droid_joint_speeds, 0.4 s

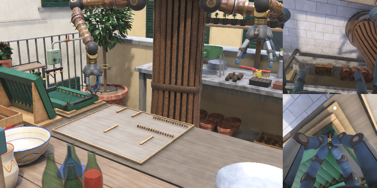R joints 89 90 -139 130 53 -55 58, 337 -450 106, 0 0 -100, 100 -9 0, 18, tips 0 -19 179, 18 0 179, 0 19 179, -19 0 178. L joints 105 81 -84 130 87 -101 154, 395 549 404, 0 0 -100, 63 -77 0, 195, tips 0 110 179, 110 0 179, 0 -110 179, -110 0 179. Torso joints 559. Base. Camera 2085 582 728, -89 -35 -31, -37 93 1

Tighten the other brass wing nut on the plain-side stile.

[-0.01, -0.08, -0.04, -0.07, -0.06, 0.01, 0.00, 0.91, 0.000, 0.000, 0.000, 0.000, 0.000, 0.000, 0.000, 0.000, 0.000, 0.000, 0.000, 0.000, 0.00, 0.00, 0.00, 0.00, 0.00, 0.00, 0.00, 0.00, 0.000, 0.000, 0.000, 0.000, 0.000, 0.000, 0.000, 0.000, 0.000, 0.000, 0.000, 0.000, 0.000, 0.000, 0.000, 0.000]
